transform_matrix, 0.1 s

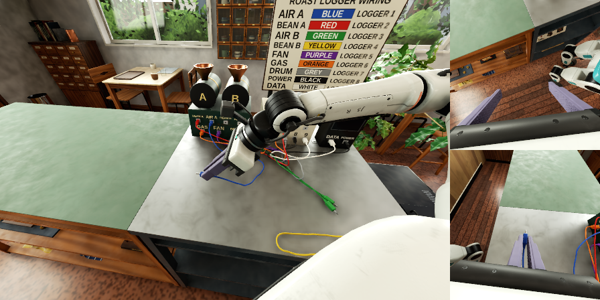R 428 -144 966, 41 47 -78, 75 -66 -1, 12. L 328 392 1021, 16 -20 -97, -77 -64 0, 128. Base. Head -29 40. Camera 144 -41 1301, 67 -37 -64, -49 -87 0
right matrix: 0.522 0.750 0.407 0.428 0.585 -0.662 0.468 -0.144 0.620 -0.006 -0.784 0.966; gripper: 0.012
left matrix: 0.617 -0.769 0.164 0.328 -0.743 -0.639 -0.201 0.392 0.260 0.002 -0.966 1.021; gripper: 0.128
base: 0.000 0.000 0.000
head: -0.506 0.700

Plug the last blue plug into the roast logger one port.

right matrix: 0.610 0.637 0.471 0.435 0.501 -0.771 0.393 -0.175 0.614 -0.004 -0.790 0.974; gripper: 0.000
left matrix: 0.617 -0.769 0.164 0.327 -0.743 -0.639 -0.201 0.392 0.259 0.002 -0.966 1.021
